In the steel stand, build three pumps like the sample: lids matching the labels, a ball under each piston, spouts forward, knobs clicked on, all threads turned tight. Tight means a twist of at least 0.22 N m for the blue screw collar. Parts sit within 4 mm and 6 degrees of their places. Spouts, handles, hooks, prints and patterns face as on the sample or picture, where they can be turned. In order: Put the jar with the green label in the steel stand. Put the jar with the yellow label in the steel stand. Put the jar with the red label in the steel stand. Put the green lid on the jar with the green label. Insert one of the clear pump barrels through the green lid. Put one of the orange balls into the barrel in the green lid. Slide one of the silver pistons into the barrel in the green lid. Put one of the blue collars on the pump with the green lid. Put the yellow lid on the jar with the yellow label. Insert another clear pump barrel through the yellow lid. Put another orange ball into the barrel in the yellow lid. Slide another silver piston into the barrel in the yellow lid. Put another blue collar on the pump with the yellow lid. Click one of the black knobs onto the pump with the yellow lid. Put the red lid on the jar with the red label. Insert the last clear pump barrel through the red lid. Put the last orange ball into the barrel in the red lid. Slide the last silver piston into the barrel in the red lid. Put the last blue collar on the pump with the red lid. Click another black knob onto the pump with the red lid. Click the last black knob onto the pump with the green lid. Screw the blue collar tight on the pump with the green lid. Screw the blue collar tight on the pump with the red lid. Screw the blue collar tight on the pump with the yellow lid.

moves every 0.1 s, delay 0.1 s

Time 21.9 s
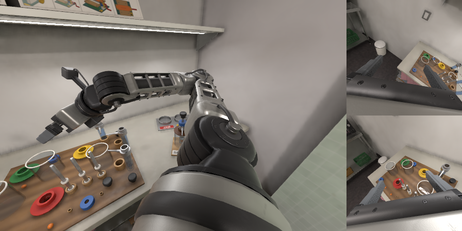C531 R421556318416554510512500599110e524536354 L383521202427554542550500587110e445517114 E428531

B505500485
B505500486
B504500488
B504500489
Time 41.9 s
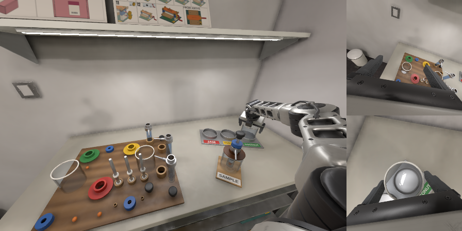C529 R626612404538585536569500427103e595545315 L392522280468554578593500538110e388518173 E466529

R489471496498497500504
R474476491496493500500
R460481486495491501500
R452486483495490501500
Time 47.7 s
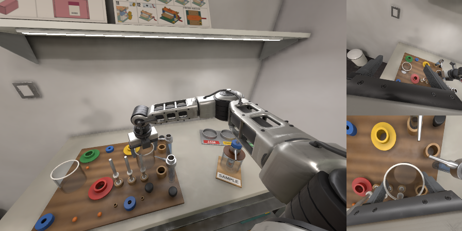C529 R468606348491598518589500545087e545542334 L392523280468554578593500538110e388518173 E466529

R504444504500507500500
R506444505500507500500
R510446509500507500500
R514448513500507500500
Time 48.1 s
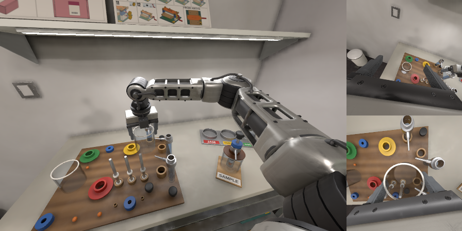C529 R471582349492598519593500536087e547531333 L392522280468554578593500538110e388518173 E466529

R520454520500506500500
R527463526500506500500
R535480532500507500500
R539497535500507500500
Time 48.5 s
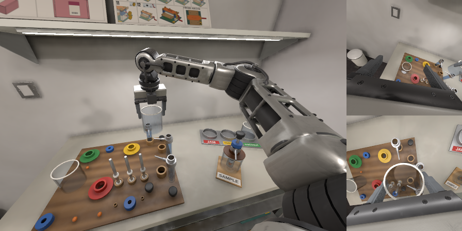C529 R481564359494598519596501527087e552524332 L392522280468554578593500538110e388518173 E466529

R541509536500507499500
R542514535500507499500e524507497
R543515533501507500500e525508496
R543515532501506500500e522508496
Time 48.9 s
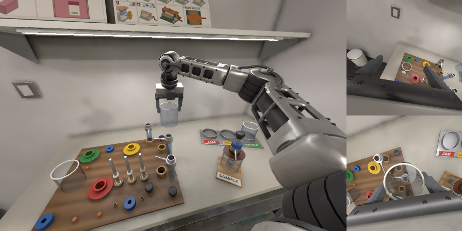C529 R499568374497598519599500516087e562527331 L392522280468554578593500538110e388518173 E466529

R545516530500506500500
R546515528500507500500
R547515526500507500500
R547515524501507500500
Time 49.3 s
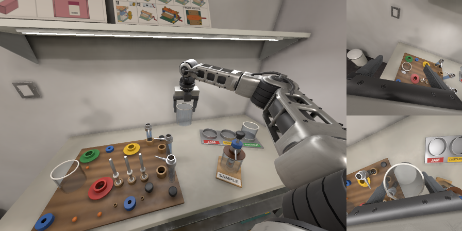C529 R519574387498598519600500507087e572531329 L392522280468554578593500538110e388518173 E466529

R549516522501507500500
R550515520500507500500
R550515518500506500500
R551515516500506500500
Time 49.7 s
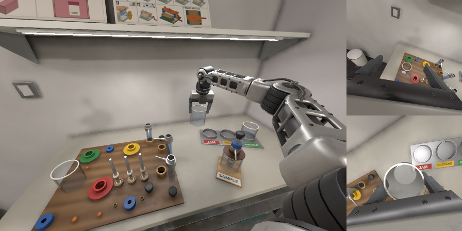C529 R540581396500598520600501496087e579535326 L392522280468554578593500538110e387518173 E466529

R552515514500507500500
R552515512500507500500
R552515510501507499500
R553515509501507499500
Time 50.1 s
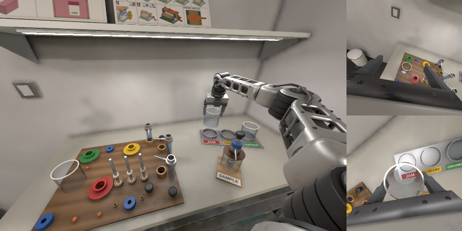C529 R560587402501598519599501488087e584538323 L392522280468554578593500538110e388518173 E466529

R553516508500507500500
R552519507500506500500
R547523506500506500500
R539525505500506500500
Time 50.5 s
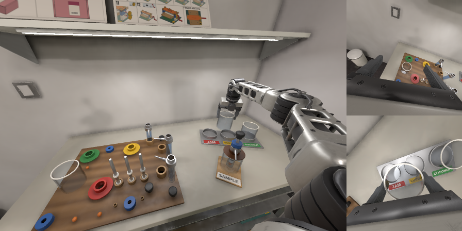C529 R586596405504598519597501477087e586541322 L392522280468554578593500538110e387518173 E466529

R524524503500504499500
R511520501501503499500
R503511501
R501503500500500500500
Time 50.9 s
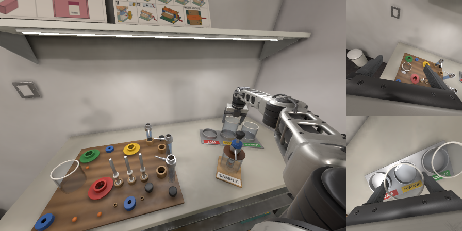C529 R595606406506598520596500471087e582545325 L392522280468554578593500538110e388518173 E466529

hold
hold
R500502499
R500505499
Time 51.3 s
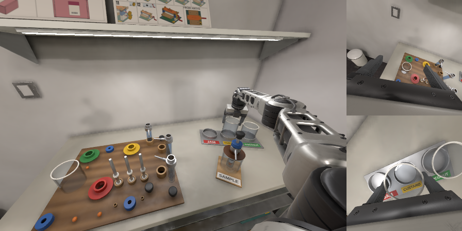C529 R595606407505598519596500471087e582546325 L392522280468554578593500538110e388518173 E466529

R500507499499500500500
R499507500
R499509500
R500511500
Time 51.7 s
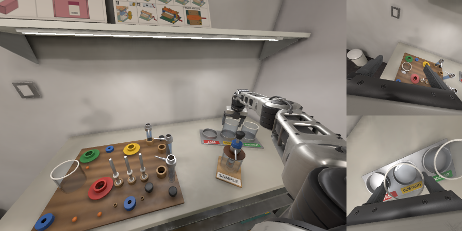C529 R595610406505598518596500471087e581547325 L392522280468554578593500538110e388518173 E466529

R500511500
R500509500
R500505500
hold
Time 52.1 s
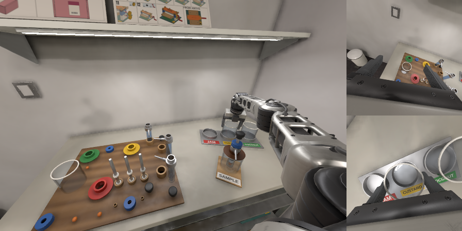C529 R595614406505598519596500471087e579549326 L392522280468554578593500538110e388518173 E466529

hold
R500500500500500500500
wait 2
R500500499500500500516
hold
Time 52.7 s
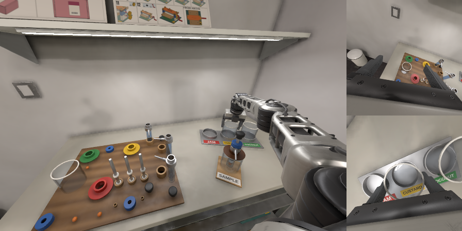C529 R595614406506598519596500471087e579549326 L392522280468554578593500538110e388518173 E466529

hold
hold
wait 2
R500489500 L500506500
R500477500 L500515500
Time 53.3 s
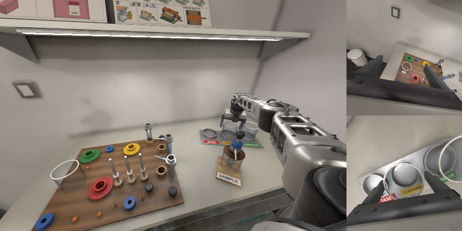C529 R595614406506598519596500471103e580549325 L392523280468554578593500538110e388518173 E466529

R500467500 L500529499
R500465500 L500540500
R500477500 L499545500
R500492500 L500545500
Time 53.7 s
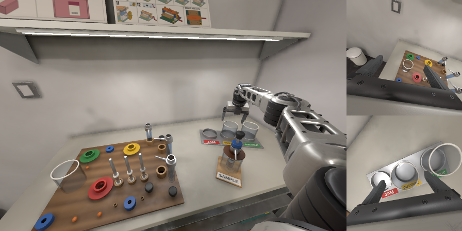C528 R595600406506598519596500471103e583544325 L392536280468554578593500538110e386524172 E466529

L501542500
L501537500
L500529500
L500520500
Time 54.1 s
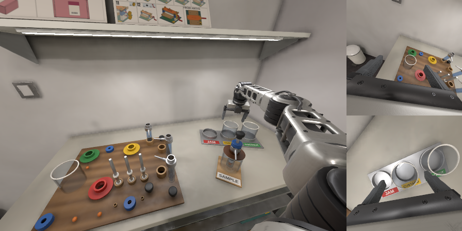C529 R595599406506598519596500471103e583543324 L392552280468554578593500538110e386531169 E466529

L500510500
hold
hold
B500500501
B500500510
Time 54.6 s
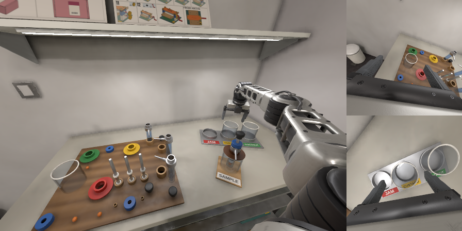C529 R595599406506598519596500471103e583543324 L392557280468554578593500538110e386533169 E466529

B500500527
R498499501 L499500499 B500500545
R497499501 B500500556
L499500499 B500500558
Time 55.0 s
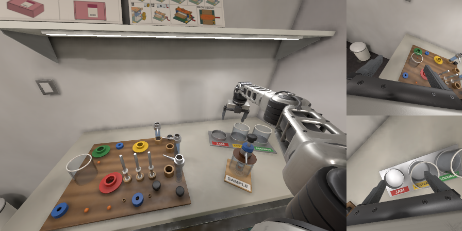C529 R595599406505598519596500471103e585543323 L392557280468554578593500538110e384533172 E466529

L500500499 B500500553
B500500541
B500500523
R502500500 L501500501
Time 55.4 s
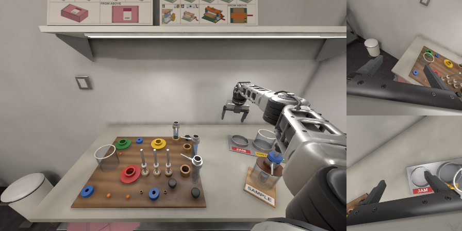C528 R595599407506598519596500471103e583543324 L392557280469554578593500538110e385534170 E466529

R503500499 L501500502
hold
R499500500 L500500500
hold
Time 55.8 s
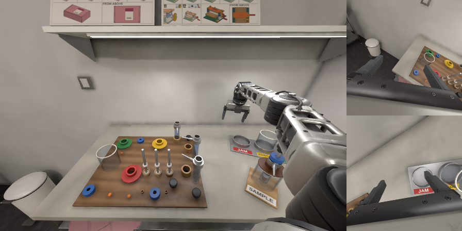C529 R595599406506598519596500471103e583543324 L392557280468554578593500538110e386533169 E466529

hold
hold
E493500
E472500
E451500
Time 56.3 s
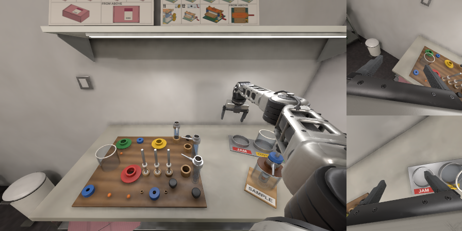C529 R592599408505598519596500473103e581543326 L392557278467554577592500539110e387533167 E465529

E443500
E456500
hold
hold
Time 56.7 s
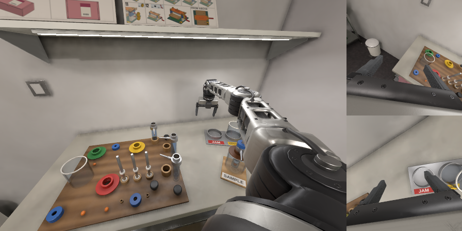C529 R553599423501598520600500493103e559543340 L383557254452554569582500557110e401533145 E453529

hold
hold
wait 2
R490496494501498501504
R479493487502496501500
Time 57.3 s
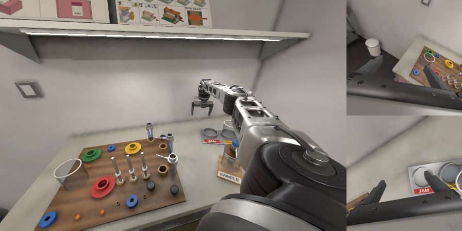C529 R549599424501598520600500495103e557543341 L383557252450554568581500559110e403533143 E452529

R468492479503495501500
R459493474504493502500
R454495472504492502500
R453496472504492502500
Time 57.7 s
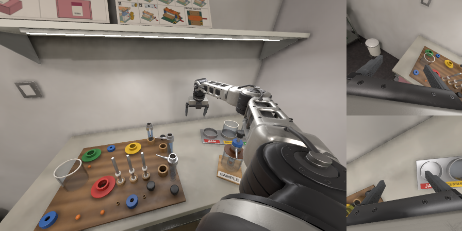C529 R538597417498597523600501502107e568542337 L383557252450554568581500559110e403533143 E452529

R453497472504492502500
R454497471504492502500
R454498471504492502500
R454498472504492502500
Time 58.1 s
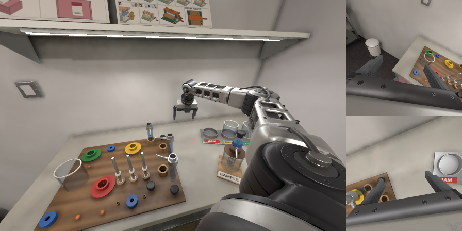C529 R515595403492595530599504515107e571542336 L383557252450554568581500559110e403533143 E452529

R454498472504493501500
R454498471505493501500e486498507
R454498471505492501500e484497508
R454498472505492502500e480497508 Le501499500
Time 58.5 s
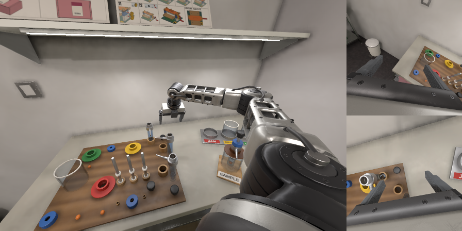C529 R498594392487593535597504525107e566542338 L383557252450554568581500559110e403533143 E452529

R454498472505493501500
R454497472505493501500
R454497472505493501500
R454498472505493501500
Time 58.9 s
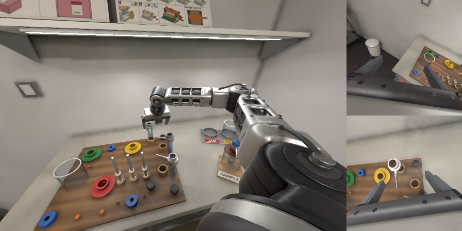C529 R475592379481589541593503537107e556541341 L383557252450554568581500559110e403532143 E452529

R454497472505493501500
R455497471505494500500
R455498471503496500500e456495501
R455499471
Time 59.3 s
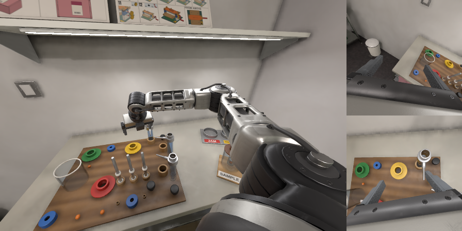C529 R455591366476586546589500546107e540541344 L383557252450554568581500559110e403532143 E452529

R455498471
R455498471
R455499471
R455500471
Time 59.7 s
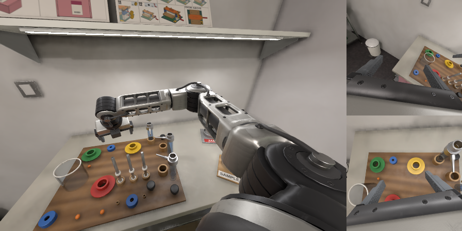C529 R438590355475585546588500547107e520539342 L383557252450554568581500559110e403532143 E452529

R455501471
R455502471
R456505471
R457508471
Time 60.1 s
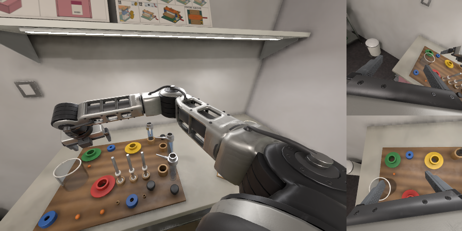C529 R415590341475585546588500547107e499540333 L383557252450554568581500559110e403532143 E452529

R460513474
R466518478
R478520486
R489517494
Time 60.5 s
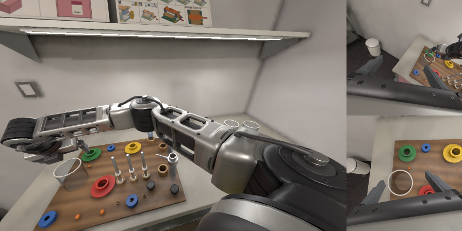C528 R398596329476586546588500547107e482544320 L383557252450554568581500559110e403532143 E452529

R496511498
hold
hold
hold
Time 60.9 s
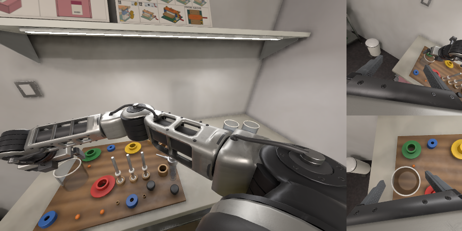C529 R395601327475585546588500547107e479547316 L383557252450554568581500559110e403532143 E452529

hold
hold
R500507501
R500515501
R500521500
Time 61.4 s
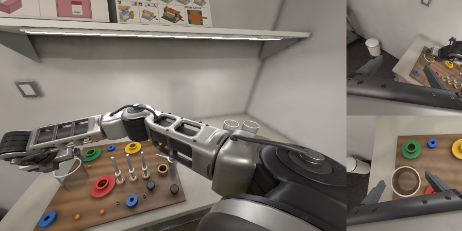C529 R395603328475585546588500547107e479547316 L383557252450554568581500559110e403532143 E452529

R500522500
R500519500
R500514500
R500508499
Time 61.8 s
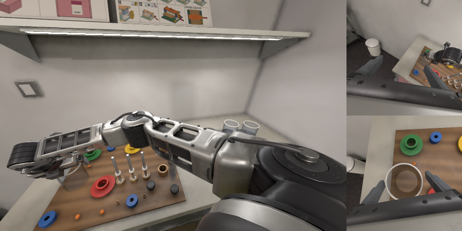C529 R395611328475585546588500547107e479552315 L383557252450554568581500559110e403532143 E452529

hold
hold
R500500500500500500475
hold
hold
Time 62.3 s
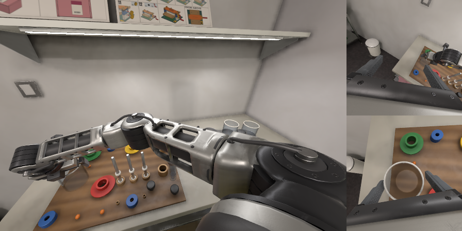C529 R395613328475585546588500547099e479553315 L383557252450554568581500559110e403532143 E452529

hold
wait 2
R501485500
R502469501
R504455503
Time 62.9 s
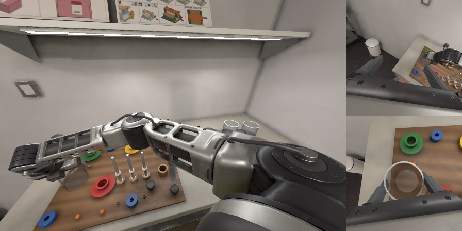C529 R396611328475585546588500547087e479552315 L383557252450554568581500559110e403532143 E452529

R509448505
R517447508e516469518
R525451512e522471522 Le499502501
R533458517e529476525
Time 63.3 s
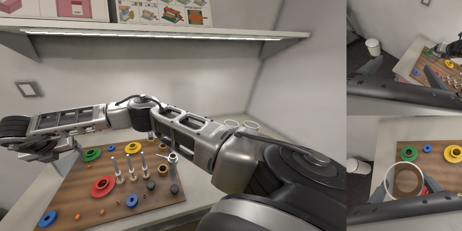C529 R400590330475585546588500548087e484541321 L383557252450554568581500559110e403532143 E452529

R539466520
R544473522
R547480523
R549487525
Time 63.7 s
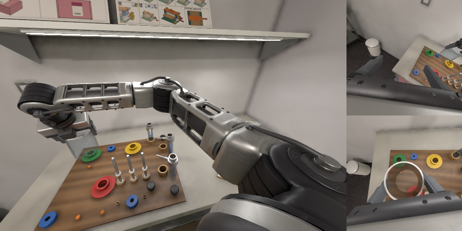C529 R416575338475585546588501548086e499533333 L383558252451554568581500559110e403534143 E452529

R550492526
R551496526
R551499525
R551500525
